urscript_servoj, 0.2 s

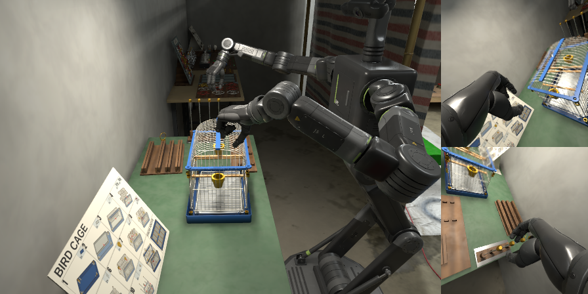R joints 79 59 -53 45 99 -87 -61, 527 -528 293, 0 0 -100, 70 71 0, 30, tips 15 24 125, 24 70 125, 6 69 125, -10 41 66, -22 39 60. L joints 61 71 -38 107 96 -59 -9, 486 288 377, 26 -22 -94, -72 60 -34, 17, tips 15 -24 125, 15 -69 125, 7 -43 74, -10 -40 66, -21 -39 59. Torso joints 381. Base. Camera 507 1102 752, 0 -90 -44, -100 1 -2
servoj([1.3804, 1.0373, -0.9291, 0.7860, 1.7314, -1.5196, -1.0663]) # right
rq_move(174) # right
set_thumb([0.015, 0.024, 0.125]) # right
set_index([0.024, 0.070, 0.125]) # right
set_middle([0.006, 0.069, 0.125]) # right
set_ring([-0.010, 0.041, 0.066]) # right
set_little([-0.022, 0.039, 0.060]) # right
servoj([1.0575, 1.2389, -0.6688, 1.8606, 1.6760, -1.0233, -0.1654]) # left
rq_move(209) # left
set_thumb([0.015, -0.024, 0.125]) # left
set_index([0.015, -0.069, 0.125]) # left
set_middle([0.007, -0.043, 0.074]) # left
set_ring([-0.010, -0.040, 0.066]) # left
set_little([-0.021, -0.039, 0.059]) # left
set_torso([0.381])
set_base([0.000, 0.000, 0.0000])

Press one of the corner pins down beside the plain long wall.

servoj([1.2981, 1.0900, -0.9737, 0.8779, 1.8069, -1.4297, -1.0575]) # right
rq_move(175) # right
set_index([0.024, 0.069, 0.126]) # right
set_middle([0.006, 0.069, 0.126]) # right
set_ring([-0.010, 0.040, 0.067]) # right
set_little([-0.021, 0.039, 0.060]) # right
servoj([1.0594, 1.2382, -0.6685, 1.8606, 1.6755, -1.0252, -0.1643]) # left
rq_move(210) # left
set_ring([-0.010, -0.041, 0.066]) # left
set_little([-0.021, -0.040, 0.059]) # left
set_base([0.000, 0.000, -0.0002])
